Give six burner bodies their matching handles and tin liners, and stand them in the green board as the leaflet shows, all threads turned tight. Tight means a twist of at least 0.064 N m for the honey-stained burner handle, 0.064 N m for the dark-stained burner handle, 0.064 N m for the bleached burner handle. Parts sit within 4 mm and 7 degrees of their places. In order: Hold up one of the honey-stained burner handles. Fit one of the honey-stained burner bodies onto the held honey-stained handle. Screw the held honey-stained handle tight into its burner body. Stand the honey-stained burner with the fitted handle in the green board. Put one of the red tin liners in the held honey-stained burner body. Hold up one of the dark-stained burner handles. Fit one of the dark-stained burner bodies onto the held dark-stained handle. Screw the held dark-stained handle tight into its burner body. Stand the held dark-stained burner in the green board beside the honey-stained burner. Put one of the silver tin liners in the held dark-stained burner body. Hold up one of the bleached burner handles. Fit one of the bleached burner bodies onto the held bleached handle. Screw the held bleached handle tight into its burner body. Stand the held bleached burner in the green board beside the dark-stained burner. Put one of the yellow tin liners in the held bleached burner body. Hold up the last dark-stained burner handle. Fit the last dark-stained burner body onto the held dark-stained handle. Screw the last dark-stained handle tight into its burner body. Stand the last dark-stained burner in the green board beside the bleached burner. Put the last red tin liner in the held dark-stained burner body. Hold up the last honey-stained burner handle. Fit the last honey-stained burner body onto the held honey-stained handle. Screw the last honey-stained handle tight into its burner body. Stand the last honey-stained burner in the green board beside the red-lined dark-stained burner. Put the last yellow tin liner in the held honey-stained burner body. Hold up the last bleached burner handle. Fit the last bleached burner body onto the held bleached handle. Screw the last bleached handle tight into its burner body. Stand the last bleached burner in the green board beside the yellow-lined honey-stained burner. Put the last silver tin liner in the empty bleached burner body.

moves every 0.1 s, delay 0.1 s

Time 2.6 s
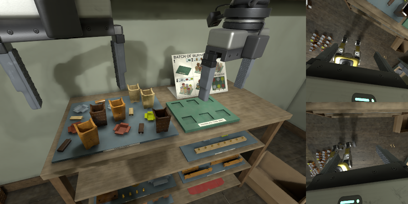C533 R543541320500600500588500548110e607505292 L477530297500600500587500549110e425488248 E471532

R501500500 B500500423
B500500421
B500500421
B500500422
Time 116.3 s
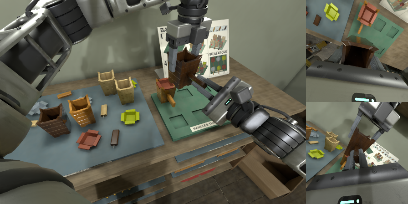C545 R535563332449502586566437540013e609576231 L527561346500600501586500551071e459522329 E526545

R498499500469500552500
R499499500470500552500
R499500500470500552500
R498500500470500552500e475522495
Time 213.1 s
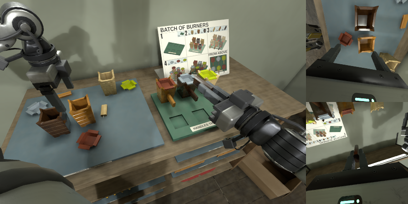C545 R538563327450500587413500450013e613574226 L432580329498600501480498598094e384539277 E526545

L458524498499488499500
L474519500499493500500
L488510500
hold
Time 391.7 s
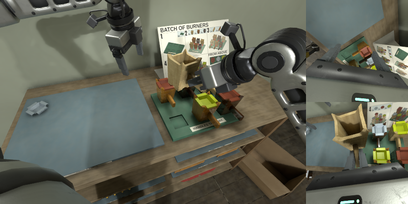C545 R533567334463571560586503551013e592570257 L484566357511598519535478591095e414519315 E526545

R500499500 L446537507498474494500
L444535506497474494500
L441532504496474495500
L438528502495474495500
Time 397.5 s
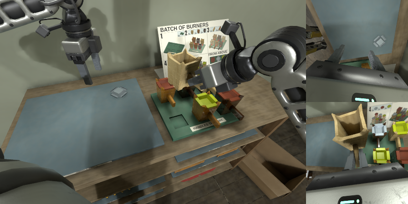C545 R533566334463571560586502551013e592570258 L455569345499600499508501600073e399527303 E526545

R500509496500501500500 L501510513500492500500
R500520493500503500500 L503521526500483500500
R501532491501505500500 L504533538500473500500
R502541489501507499500 L505540546501465500500
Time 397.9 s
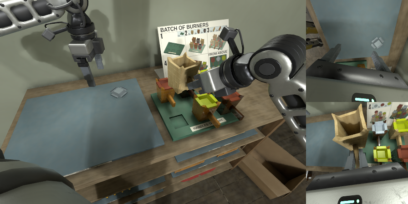C545 R533570333464571560587502549013e593572256 L456573351499600499495501600093e401527306 E526545

R501547487501508499500 L505545549501459500500
R501548486500508499500 L505546549501458500500
R501545487500507500500 L505544546501461500500
R501540490501506500500 L505541542502466500500e535511521
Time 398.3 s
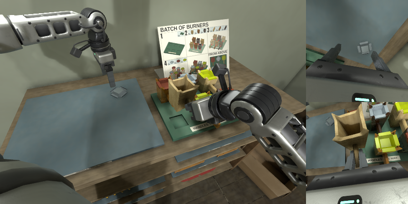C545 R534589328472571565592501539013e593583245 L458591370500600498443501582093e412530316 E526545

R500534493501504500500 L504535532502476500500
R500526496500502499500 L502528521502485500500
R500514499 L501517510
R500505500500500500500 L500506504501498500500
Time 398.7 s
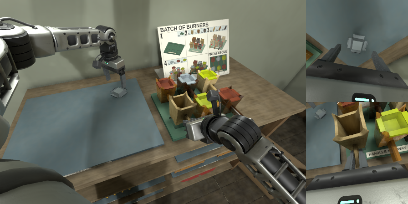C545 R534604325477571567594500533013e591590236 L459607384500600499417500555093e425535323 E526545

hold
hold
R501501500500501502500
R502504501
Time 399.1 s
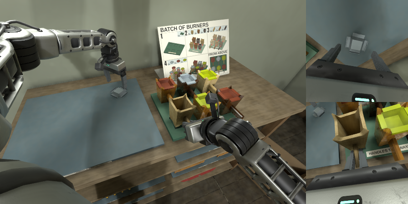C545 R534606325477571567594500533013e591590236 L459608385500600500416500554093e426536323 E526545

R502507500500500502500
R500508500
R500508500
R500507500
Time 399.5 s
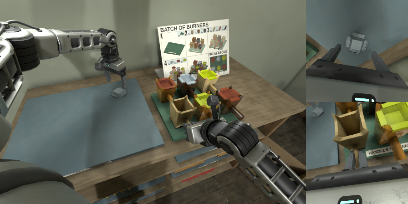C545 R535609325475570567595503532013e591591234 L459608385500600500416500554093e426536323 E526545

R500504500
R500502500
hold
hold
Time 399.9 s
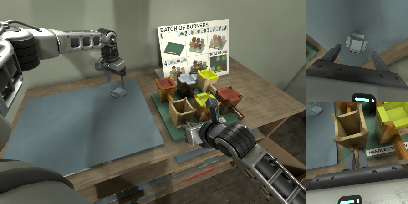C545 R535610325475570567595502532013e591591233 L459608385500600500416500554093e426536324 E526545

R500501500500500500523 L501512499
R501498499500501500500 L501523498
R503485493502505502500 L501526499
R506472488507511505500 L500521500500500499500
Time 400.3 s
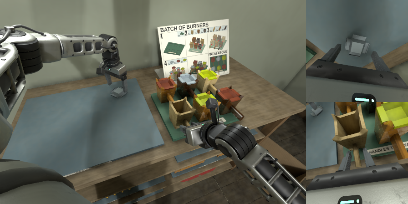C545 R535609324476570568595502531036e591591233 L460614385500600500416500554093e427538324 E526545

R508470490514522512500 L500516500
R509475496518529517500e474525467 L500511500
R505485499513521513500e487512482 L501505500
R502494500506509505500e511494502
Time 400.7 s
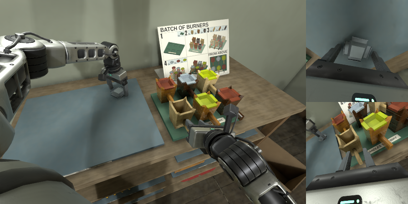C545 R538598321490552585599517502036e586598223 L460620385501600500416500554093e429541324 E526545

Re524484512 L500501500
R500500500500500500500e524482514
Re523480515
R501499500501503503500e517485511 L500500500500500500480
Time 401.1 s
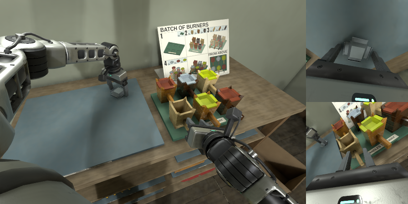C545 R539597321492549587598519498036e595591228 L460621385501600500416500554093e429542324 E526545

R505491499508516514500
R508483498514528525500e468526481 L500499500
R509480497516533532500e456530479
R509481497515532536500e451527482
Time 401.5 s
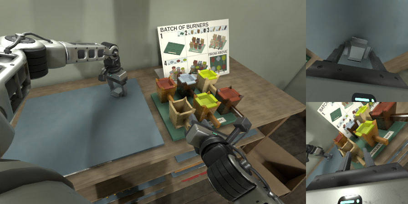C545 R541591320510534593582550473036e586598223 L460621385501600500416500554077e429542324 E526545

R509484496512529539500e451522485
R508485495511525542500e449517486
R506485496510522544500
R505487496508518546500e466506496
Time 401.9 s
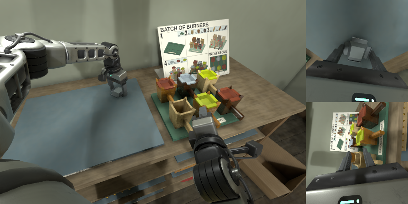C545 R545584319526531592524590463036e564606217 L460620385501600500416500554077e429541324 E526545

R504487497507513547500e485501502
R503487497507509548500e494500502
R501486497506504549500e497500498
R500485497506500549500e496501494
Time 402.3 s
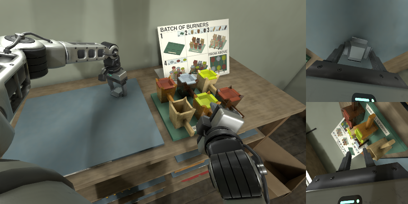C545 R546579317514538592454584473036e560606217 L460620385501600500416500554077e429541324 E526545

R499483498506495549500e496501490
R498481498506491548500e493502488
R498479497507486546500e500501488
R497479497508483543500e511501489
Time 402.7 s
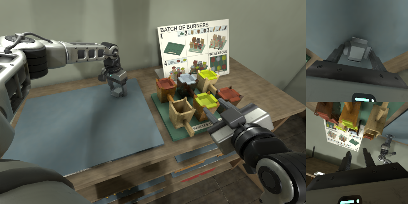C545 R546572316483530594415543471036e558607214 L460621385501600500416500554077e429541324 E526545

R496478500509482538500
R495479503508483532500
R496486503505489519500
hold
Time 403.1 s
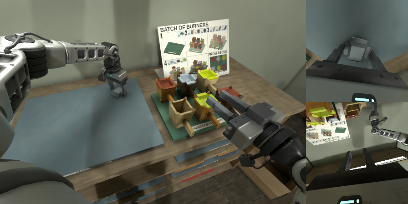C545 R544564317452502588412501452036e563606211 L460620385500600500416500554077e429541324 E526545

hold
hold
hold
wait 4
R499500500500500500540 L504487497
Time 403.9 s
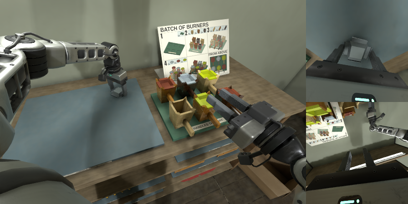C545 R544563317450501587413500450036e564606212 L460620385501600500416500554077e429541324 E526545

R499500500500500500540 L510474493500502500500
R500500500500500500540 L521469485500504500500
R501500500500500500520 L530471478499505500500
L536472475499505500500
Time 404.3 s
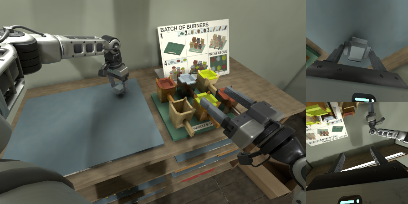C545 R544563317450501587413500450096e563606212 L466610380501600500418500557077e425536323 E526545

R500500500 L537472474500506500500
L537473473500507500500e506485502
L537473473500507500500
L538473473499507500500
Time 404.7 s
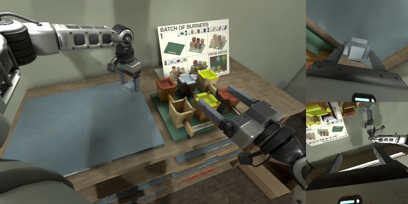C545 R544563317450501587413500450096e563606212 L480600370500600501423500563077e426531324 E526545

L538474473499508500500
L538473473499508500500
L537473473500507500500
L538473473500507500500
